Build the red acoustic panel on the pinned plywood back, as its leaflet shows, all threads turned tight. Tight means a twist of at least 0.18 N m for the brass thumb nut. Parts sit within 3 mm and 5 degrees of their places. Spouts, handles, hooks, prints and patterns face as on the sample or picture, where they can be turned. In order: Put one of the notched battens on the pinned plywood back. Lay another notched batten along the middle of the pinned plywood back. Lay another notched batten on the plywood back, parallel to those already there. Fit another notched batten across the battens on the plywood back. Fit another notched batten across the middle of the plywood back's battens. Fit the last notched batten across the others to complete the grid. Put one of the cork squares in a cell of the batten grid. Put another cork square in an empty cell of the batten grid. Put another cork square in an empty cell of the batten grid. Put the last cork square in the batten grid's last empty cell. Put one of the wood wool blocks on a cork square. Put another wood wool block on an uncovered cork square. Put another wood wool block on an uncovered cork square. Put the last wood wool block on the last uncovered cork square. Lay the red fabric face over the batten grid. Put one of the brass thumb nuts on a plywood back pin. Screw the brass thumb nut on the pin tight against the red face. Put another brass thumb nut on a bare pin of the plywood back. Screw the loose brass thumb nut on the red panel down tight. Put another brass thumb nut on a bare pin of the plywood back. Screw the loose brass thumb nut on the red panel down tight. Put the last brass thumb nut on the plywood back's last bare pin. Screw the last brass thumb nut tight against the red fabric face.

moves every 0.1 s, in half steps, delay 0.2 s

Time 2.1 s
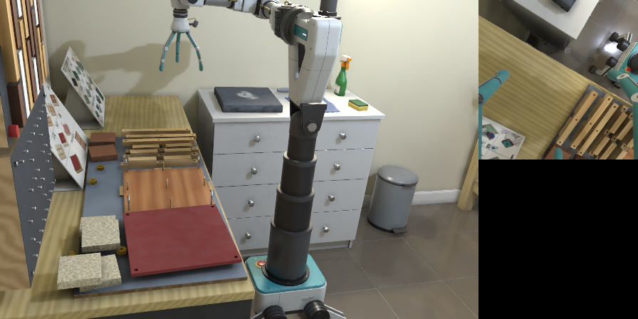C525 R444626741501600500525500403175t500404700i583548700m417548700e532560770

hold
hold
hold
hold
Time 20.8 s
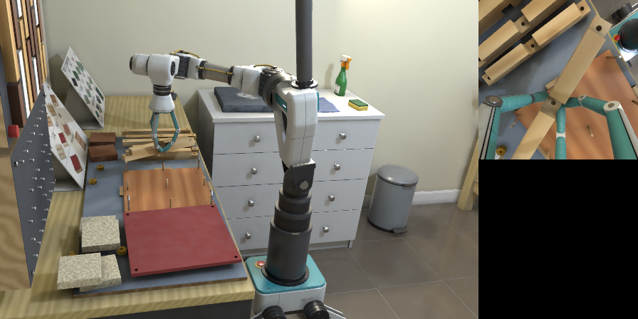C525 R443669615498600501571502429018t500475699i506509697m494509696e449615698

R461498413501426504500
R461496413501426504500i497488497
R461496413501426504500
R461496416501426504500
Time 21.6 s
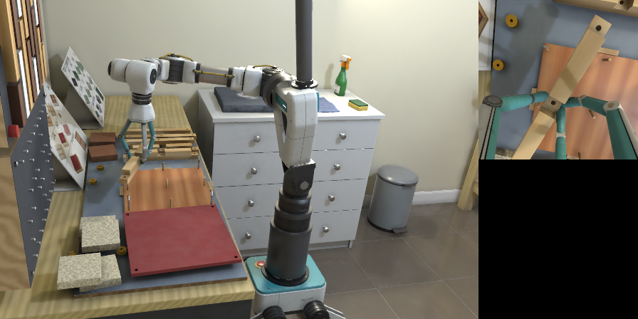C525 R429669589495600500600505500018t500475699i506509697m494509696e445613674

R485508466500474503500
hold
hold
R502498496498498501500
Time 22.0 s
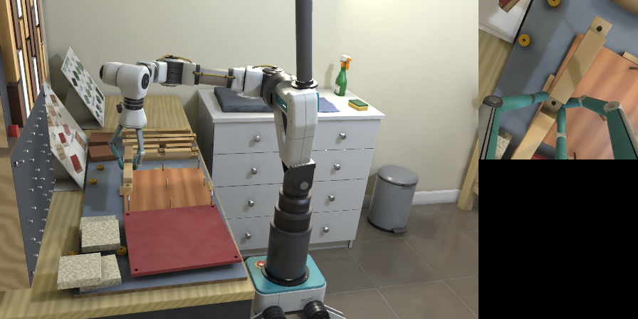C525 R425670581493600499597507523018t500476699i506509697m494509696e445613668

hold
hold
R502506499t500515496i495490497m506490497
R500516500497500500500
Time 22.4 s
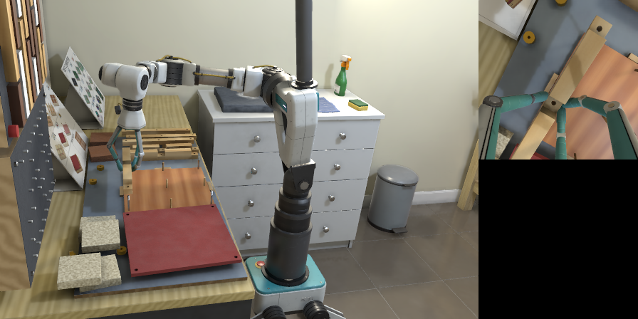C525 R425670580493600498597507524018t500476699i506509697m494509696e445613668

R501516502
hold
hold
R503498497
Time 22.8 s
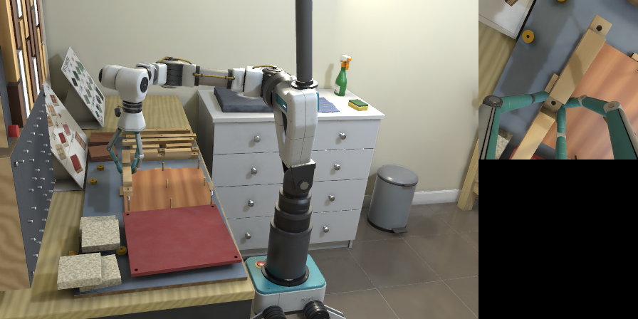C525 R424673581493600497597507524018t500476699i506509697m494509697e445615669

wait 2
R502500499
R503502497
R503504497
R504504499
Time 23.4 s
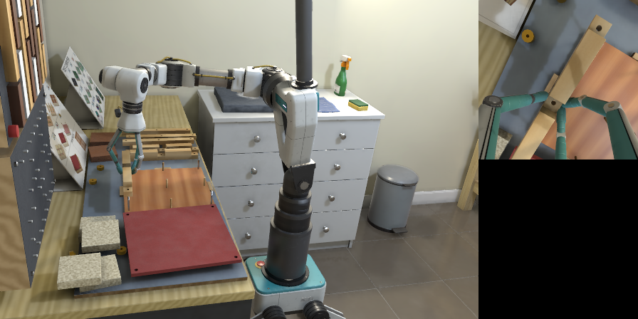C525 R424673580493600497597507524018t500476699i506509697m494509697e445615669

hold
R503502500
hold
R500502500
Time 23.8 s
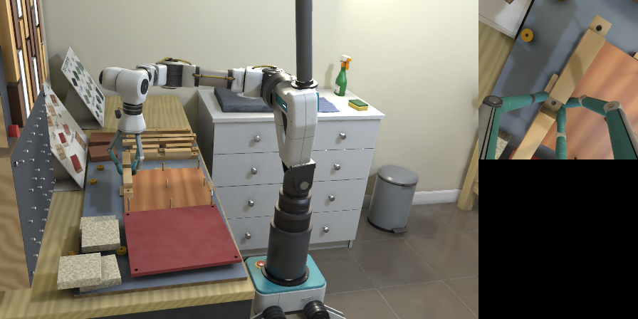C525 R425674580493600497597507524018t500476699i506509697m494509697e445615669

hold
R502502499
hold
R503502497
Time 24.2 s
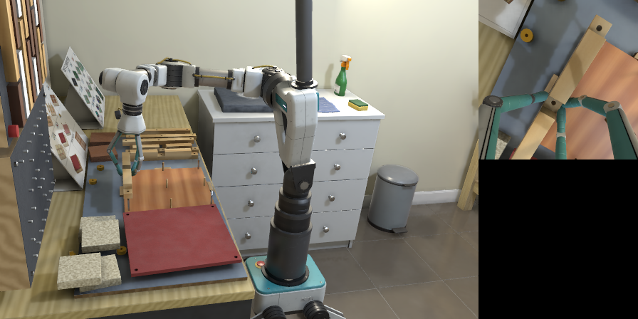C525 R424674580493600497597507524018t500476699i506509697m494509697e445616669

R503504497
R503504497
R504504499
hold
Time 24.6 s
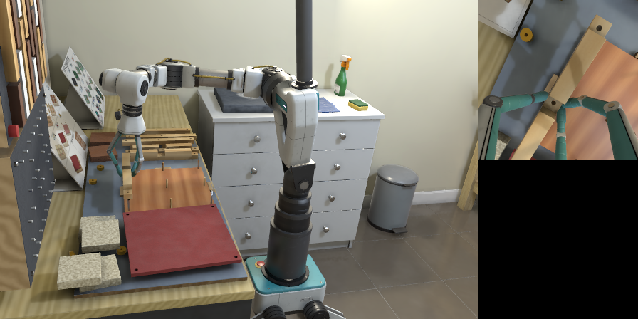C525 R424675580493600497597507524018t500476699i506509697m494509697e445616669

hold
hold
hold
R502508499502500499500
R502518499
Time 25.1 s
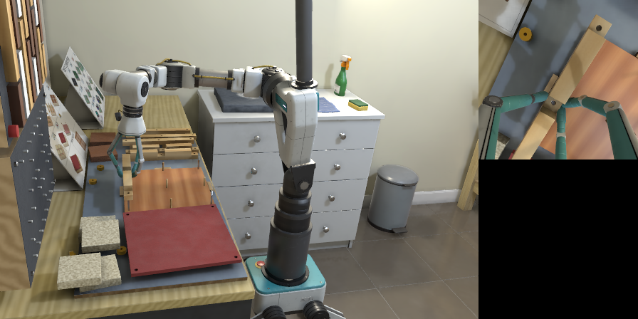C525 R425676580493600497597507524018t500476699i506509697m494509697e445616669

R502532499
R502538499
R502538499
R502536499
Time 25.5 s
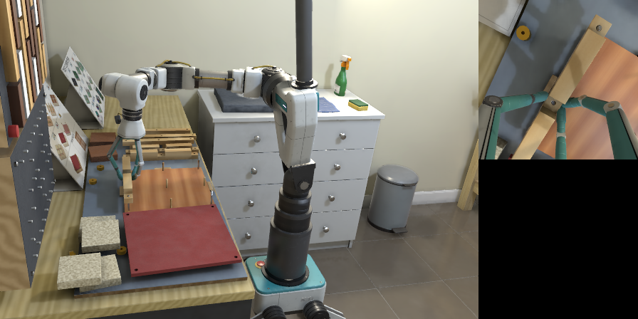C525 R424680580494600498597506524018t500476699i506509697m494509697e445618669

R503530497
R503524500i495491497m505491497
R503514500t500510497i501495499m499495499
Rt500501499i512501502m488501502
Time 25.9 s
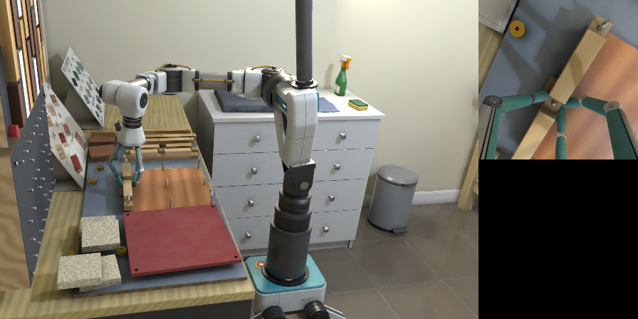C525 R424685580494600498597506524018t500476699i506509697m494509697e445621669

Rt500495500i519505503m481505503
Rt500494501i519505503m481506503
R503498497t500495500i513505501m487505501
Rt500498500i504502500m496502500
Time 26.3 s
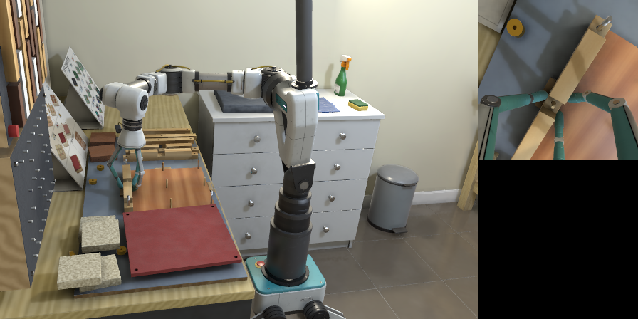C525 R424686580494600498597506524043t500471699i523513699m477514700e445622669

Rm501500500
Ri498500500m502499500
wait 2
R502476499
R503452500
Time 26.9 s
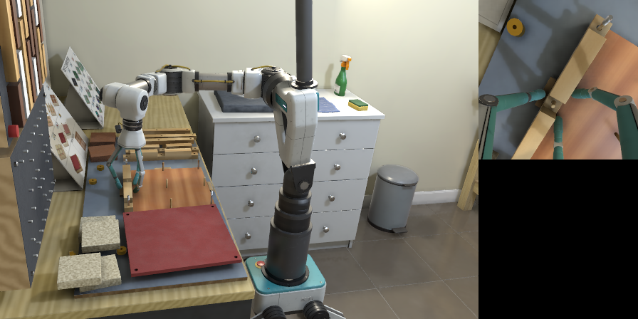C525 R425687580494600498597506524049t500469699i526516700m474515700e445622669

R503420503
R506400510500504500500i500499500m501500500
R510408534500522500500t500505499i494496499m506496499
R516428560500544497500t500502500i499499500m501500500
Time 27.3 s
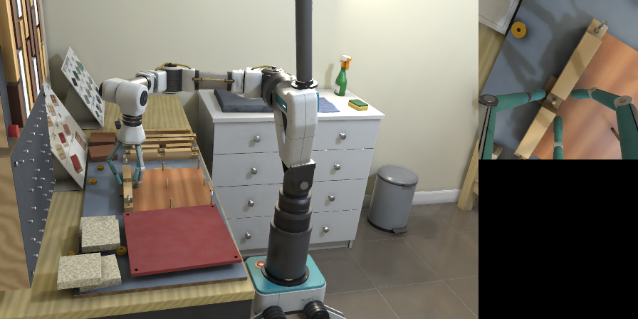C525 R425679581494600498597507524049t500469699i526516700m474515700e445617669

R522456589499566496500e503482581
R527476610499580496500
R530490621499588496500t500499500
R533496626499590496500
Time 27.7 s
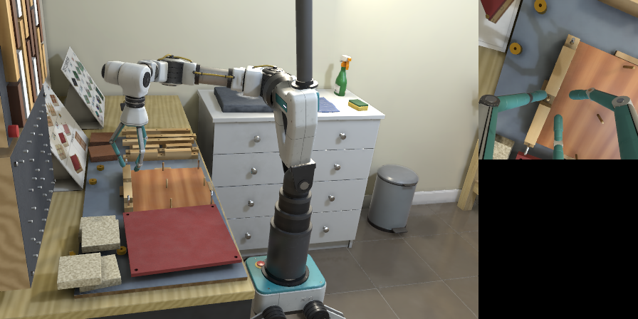C525 R427669590494600498600506502045t500471699i525514699m475515700e445613679

R532498629499592496500
R532498629499592496500
R532498629501592494500
R531498628501592494500
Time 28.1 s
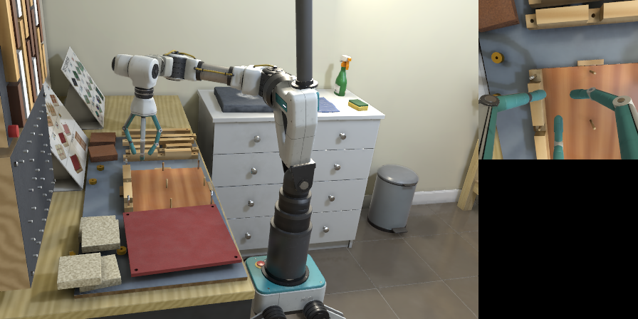C525 R431668610496600499589503455046t500470699i525514699m475515700e449614698

R531498628501592494500
R531500625499590496500
R530512611499580496500
R523528590499568496500
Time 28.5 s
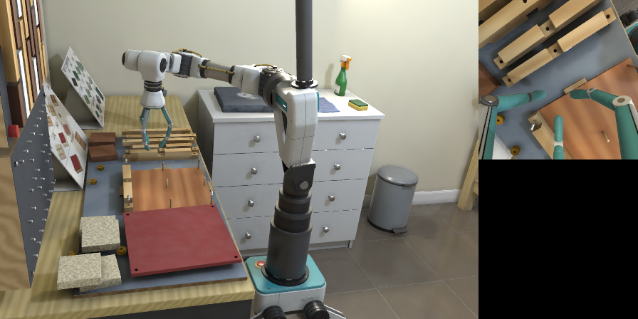C525 R436668630498600500558501418046t500470699i525514699m475515700e456616716

R517544558500546497500
R510550534
R507540515502510499500
hold
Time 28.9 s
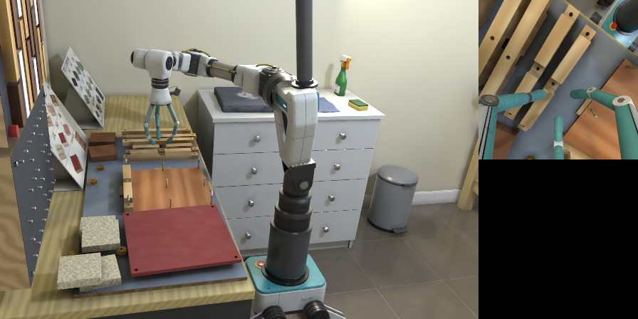C525 R440673643500600499527499404046t500470699i525514699m475515700e462619728

hold
hold
hold
hold
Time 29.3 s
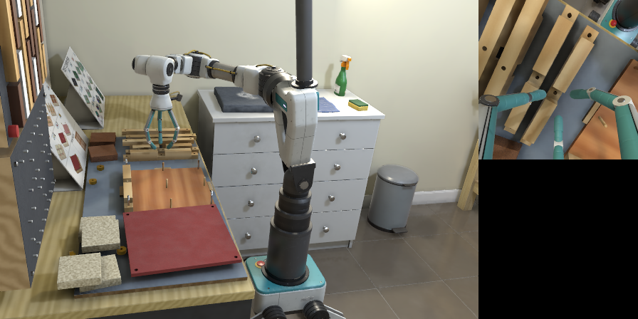C525 R440677645500600500524500403046t500470699i525514699m475515700e463620729

R503510497
R503522497
R503532497e504508505
R502536499
R503536497
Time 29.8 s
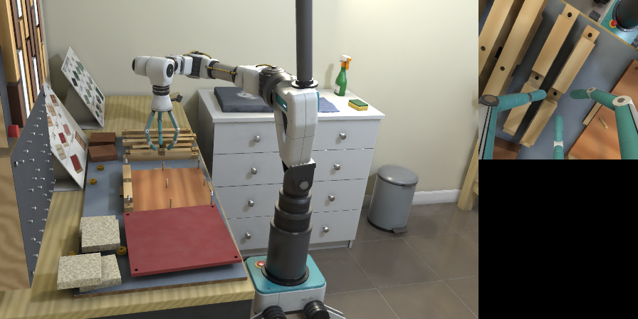C525 R440679645500600500524500403046t500470699i525514699m475515700e463621729

R503534495
R505534491
R505530488
R505520491
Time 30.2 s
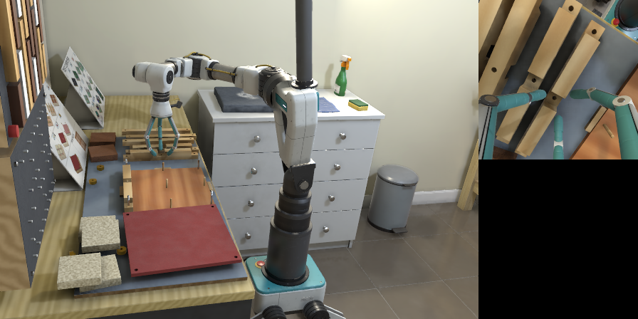C525 R440685644500600500524500403046t500470699i525514699m475515700e463623729

hold
hold
Ri498499500m502498500
Ri496498500m504497500
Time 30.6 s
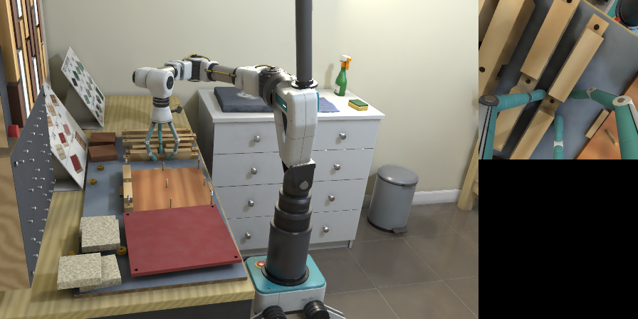C525 R440688643500600500524500403046t500470699i525514699m475515700e463624728

Rt500499500i496498500m504497500
Ri496498500m504498500
Ri496498500m504498500
Ri496498500m504498500
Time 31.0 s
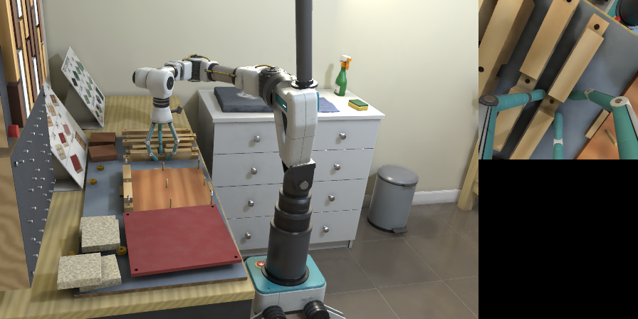C525 R440688643500600500524500403040t500469699i521512699m479512700e463624728

Ri496497500m504498500
Ri496497500m504498500
Ri496498500m504497500
Ri496498500m504497500
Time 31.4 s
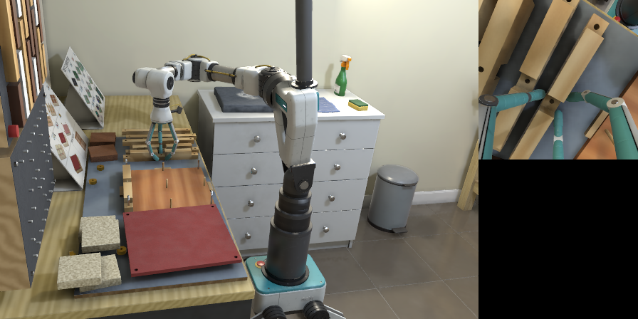C525 R440688643500600500524500403032t500469699i516509699m485509699e463624728

Ri496498500m504498500
Ri496498500m504498500
Ri496497500m505497500
Ri496497500
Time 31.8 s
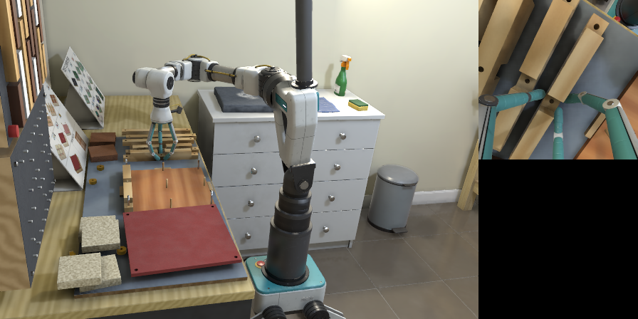C525 R440688643500600500524500403025t500469699i511507700m489507700e463624728

Ri496497500m499500500
Ri495497500
Ri495497500
Rt500502500i497497499m504498499
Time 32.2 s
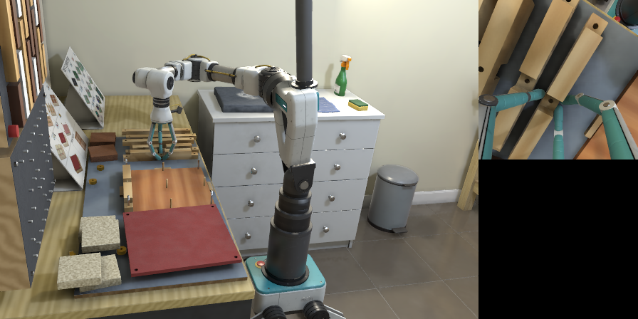C525 R440688643500600500524500403022t500468699i507505700m490506700e463624728

Rt500508498i492494495m511494496
Rt500513497i486490492m516490493
Rt500515497i485489492m516490493
hold
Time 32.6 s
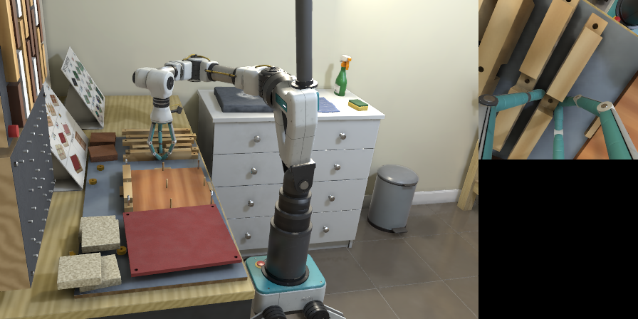C525 R440688643500600500524500403016t500469699i504504699m494504698e463624728

Rt500514497
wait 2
R502476499
R502452499
R502420496
R504400492501498502500
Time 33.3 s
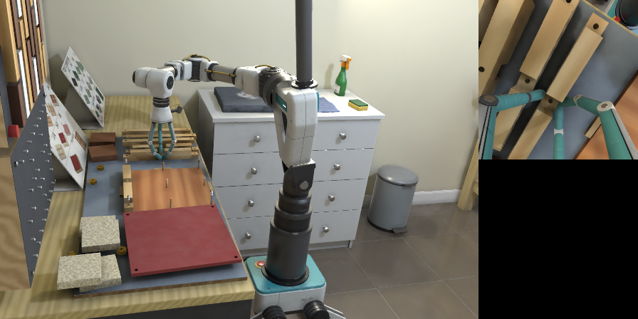C525 R440686643500600500524500403015t500470699i503504699m495504698e463623728

R509402480500490500500
R511418467500478500500
R517444452502460499500
R521466438502446499500
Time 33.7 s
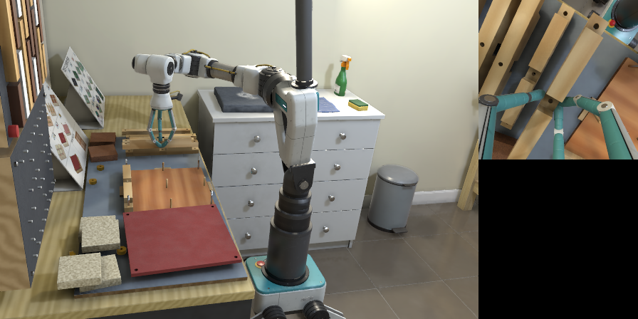C525 R441672641500600500528500404015t500470699i503504699m495504698e461618725

R525480427501438502500e467488439
R527490420500432500500e467492436
R529494416500430500500
R529498413500430500500
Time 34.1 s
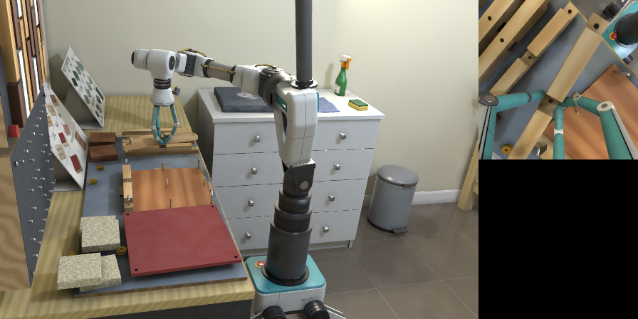C525 R444668631500600500556500417015t500470699i503504699m495504698e455616716

R529498413500430500500e474480431
R529498413498430501500e478472433
R530496415498430501500
R530498415498430501500
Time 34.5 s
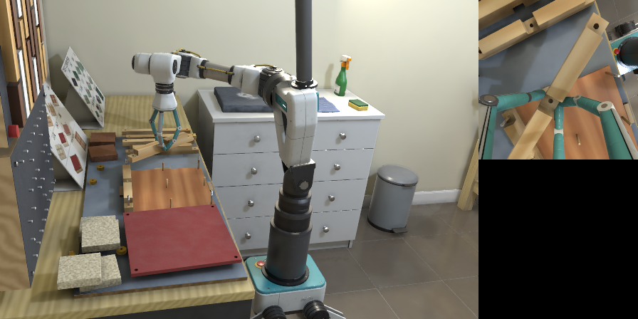C525 R448668618500600501582500443015t500470699i503504699m495504698e450613704

R529498413500430500500
R528498414500430500500t500514496i486491493
R529498416500430500500
R527500417498430501500
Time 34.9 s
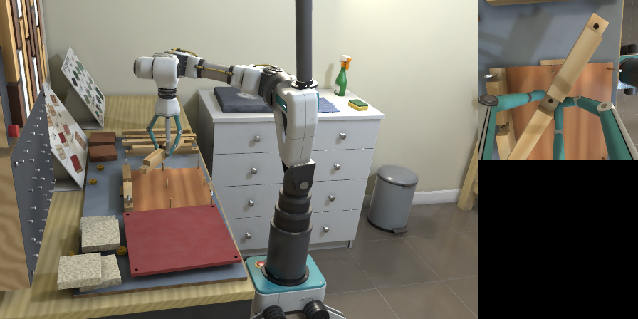C525 R452668605500600500597500478015t500470699i503504699m495504698e447611691

R527504426498432501500
R523512434498438501500
R520524449500456500500t500514497i485489492
R513534463
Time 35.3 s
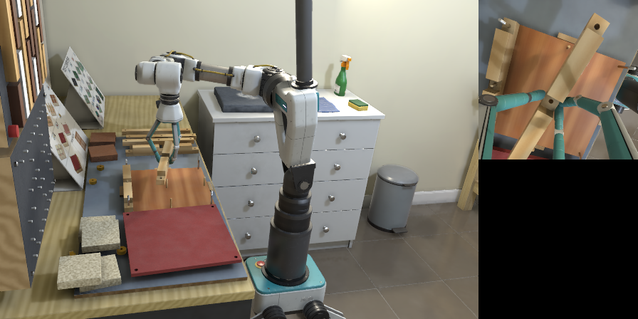C525 R455669593500600500599500514015t500470699i503504699m495504698e445612679

R509530480
hold
R505506496
R503500497
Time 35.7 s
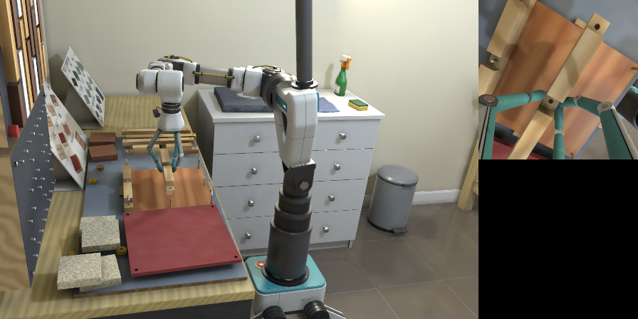C525 R457674588500600500597500524015t500470699i503504699m495504698e445614675

hold
hold
R503508500498498501500
R501518502
R501518502
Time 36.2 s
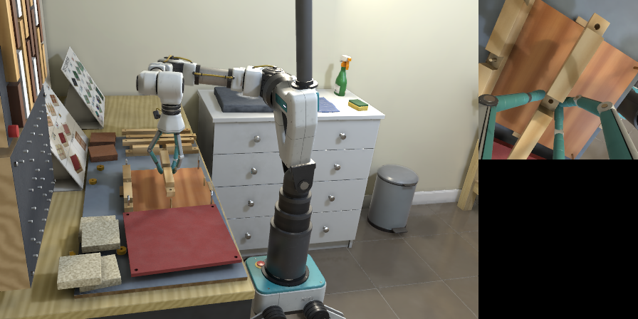C525 R457674588500600500597500524015t500470699i503504699m495504698e445615675

R502510499497498500500
hold
hold
R503498500
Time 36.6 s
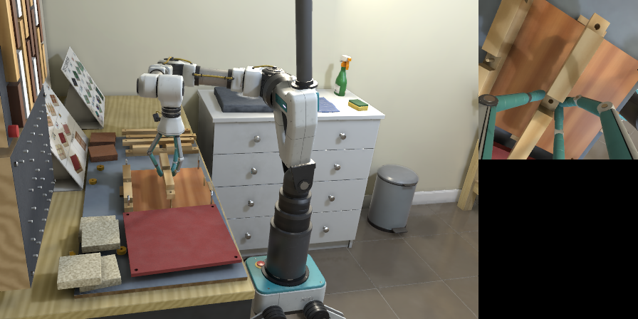C525 R456677588500600499597500525015t500470699i503504699m495504698e445616676

hold
hold
R503500500
R503502497
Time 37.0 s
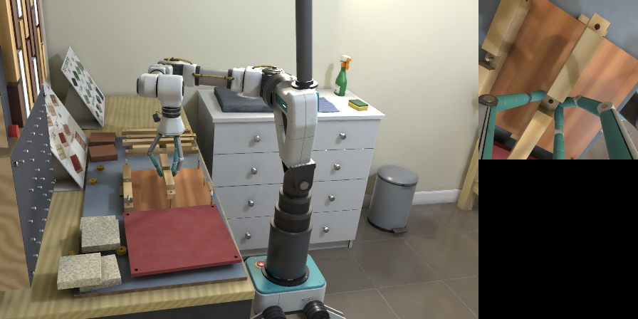C525 R456677589500600498597500526015t500470699i503504699m495504698e445616677

R503504497
R503506497
hold
R503502500
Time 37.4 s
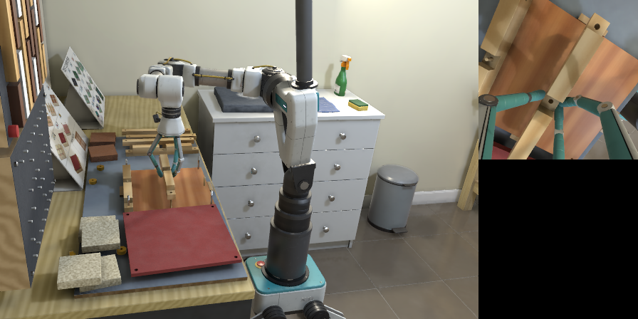C525 R457678588500600498597500526015t500470699i503504699m495504698e445617677

R503502500
hold
R502502499
Rt500513497i484489491
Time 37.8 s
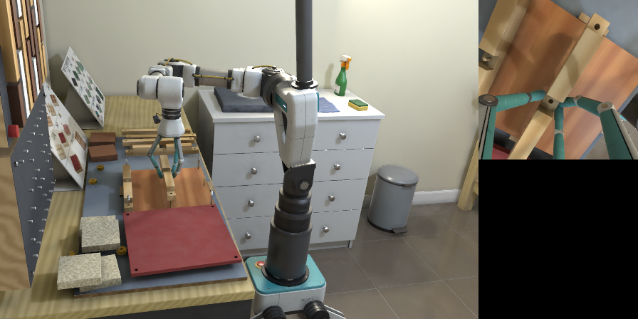C525 R457679589500600498597500526015t500470699i503504699m495504698e445617677

hold
R503500497501500502500
R503504497i485489493
R503506497
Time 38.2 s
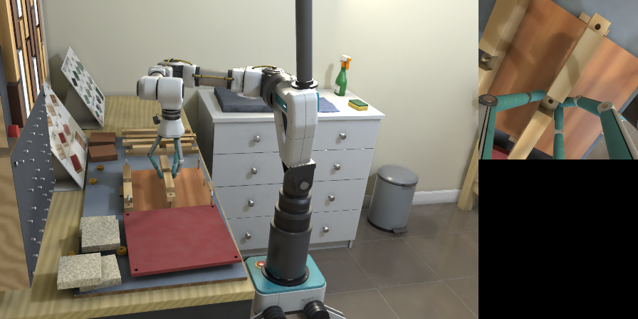C525 R456679589500600499597500526015t500470699i503504698m495504698e445618677

hold
hold
hold
R503498500
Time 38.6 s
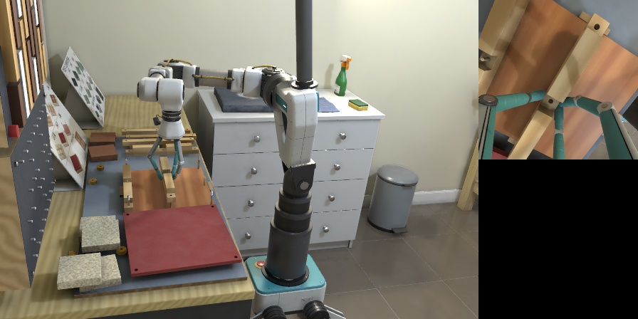C525 R457680588500600499597501526015t500470699i503504699m495504698e445618676

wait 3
R502506499
R503516497
R503524497
R503526497
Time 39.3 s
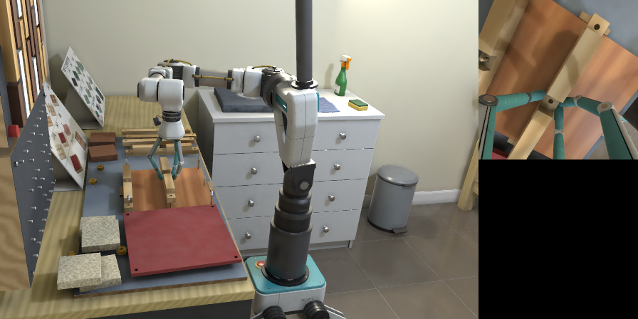C525 R457681589500600499597501526015t500470699i503504699m495504698e445618676

R503524497
R502522499t500510498i488492494m511493495
R502514499t500503499i496497498m504498498
Rt500499500i501500500m499500500
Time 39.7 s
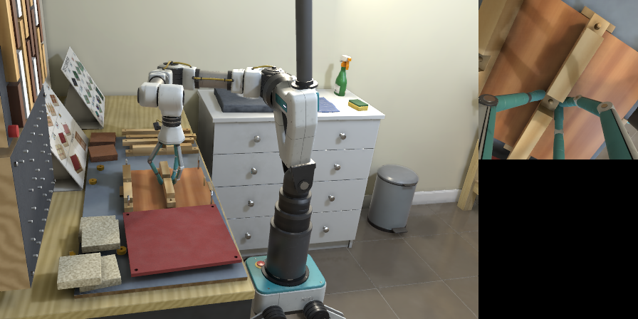C525 R457685588500600499597501526015t500470699i503504699m495504698e445621676

Rt500499500i501501500m499500500
Rt500499500i502501500m499501500
Rt500498500i502501500m498501500
Rt500494500i506503500m493503500
Rt500491500i514507500m485508500
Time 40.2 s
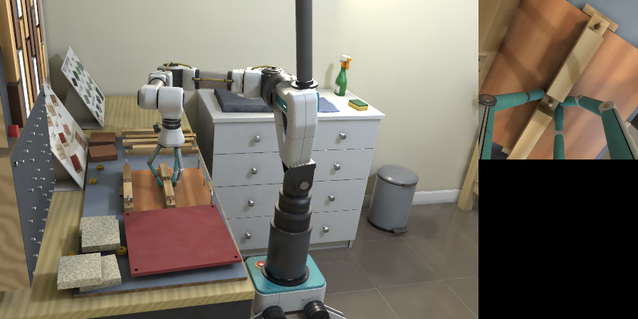C525 R457686588500600499597501526021t500467699i506506699m493506699e445621677

Rt500494500i518509500m483509500
Rt500499500i514506500
Rt500503501m494502501
Rt500504501
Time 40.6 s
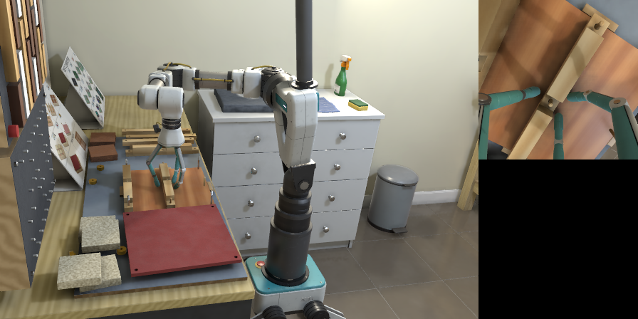C525 R457686588500600499597501526052t500460699i524514699m475515699e445621677

Rt500504500
Rt500504500
Rt500504500
Rt500504500
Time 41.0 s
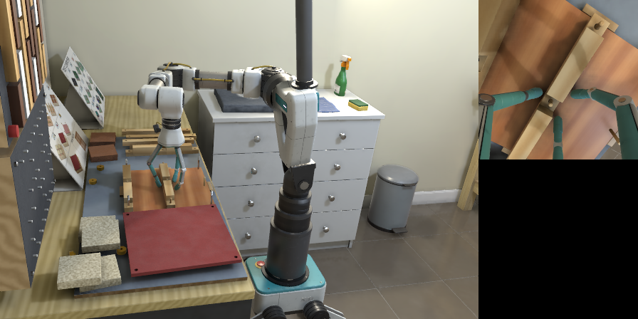C525 R457686588500600499597501526051t500465699i526515699m473515700e445621677

Rt500503500
R503496500
R503478500
R503454500t500501500
R501422502
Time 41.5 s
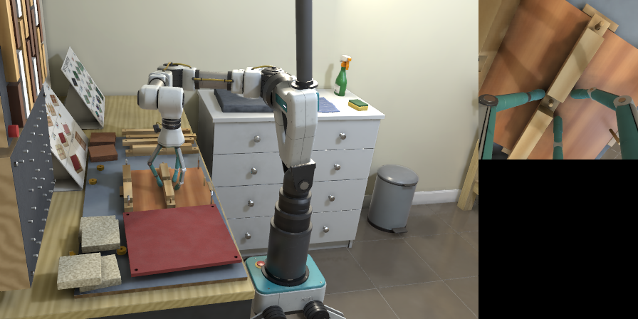C525 R457686589500600499597501526049t500469700i526515699m473515700e445621677

R501400510502504499500m501500500
R493408535502522499500t500501500
R484428565502546499500
R477458597502568499500
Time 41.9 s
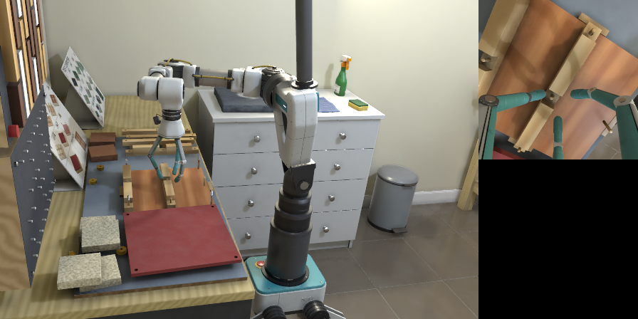C525 R456675589500600499597500525048t500469700i526515699m474515700e445615677

R471478618500580500500e519490622
R470490629500588500500e528496636
R469496635502590499500e536498637
R469498635502590499500
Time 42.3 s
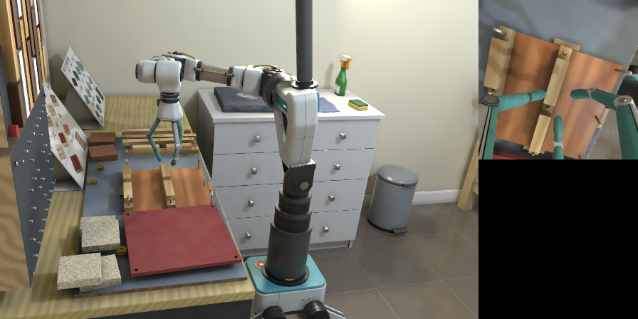C525 R453668604500600499600500491047t500470700i526515699m474515700e448612694

R467498635502590499500
R467498635502592499500
R467498635502592499500
R468498636503592500500
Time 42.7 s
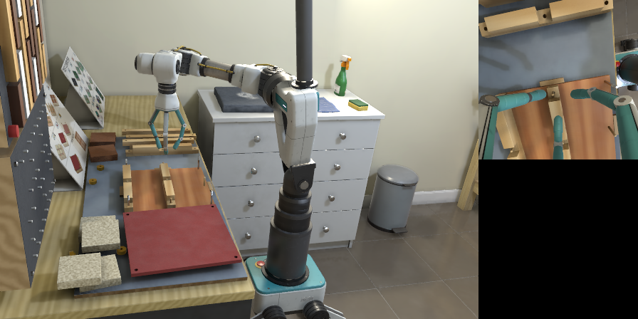C525 R447668625500600499584499446047t500470700i526515699m474515700e455613715

R470500632503588500500
R474514616503578500500
R479530593502566499500
R486544561502544499500
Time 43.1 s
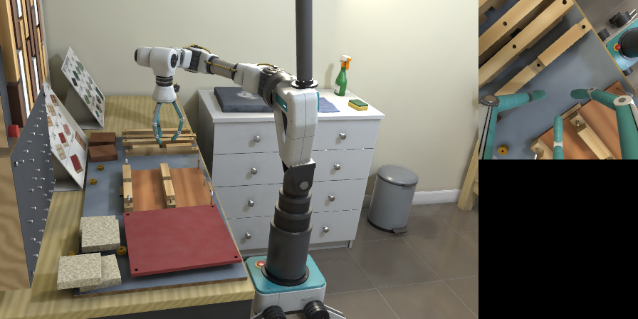C525 R442668646500600500549499413047t500470700i526515699m474515700e465614732

R493550535
R497538515
hold
hold
